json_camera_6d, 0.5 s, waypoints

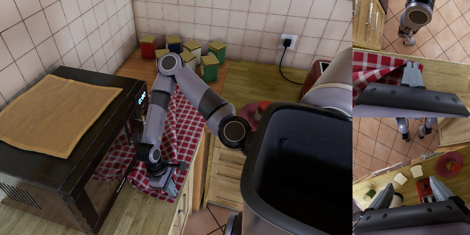R 648 -119 743, 2 72 69, -90 -29 33, 94. L -14 269 908, 35 75 56, -34 66 -67, 3. Camera 844, -2 -72 -69
{"right": {"position": [0.648, -0.119, 0.743], "rotation": [-0.437, 0.631, -0.641, -0.899, -0.292, 0.326], "gripper": 0.094}, "left": {"position": [-0.014, 0.269, 0.908], "rotation": [0.871, -0.050, -0.489, -0.341, 0.657, -0.673], "gripper": 0.003}}

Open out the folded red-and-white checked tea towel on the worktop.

{"right": {"position": [0.648, -0.119, 0.743], "rotation": [-0.437, 0.631, -0.641, -0.899, -0.292, 0.326], "gripper": 0.094}, "left": {"position": [-0.118, 0.135, 0.805], "rotation": [0.938, 0.298, -0.178, -0.336, 0.650, -0.682], "gripper": 0.002}}
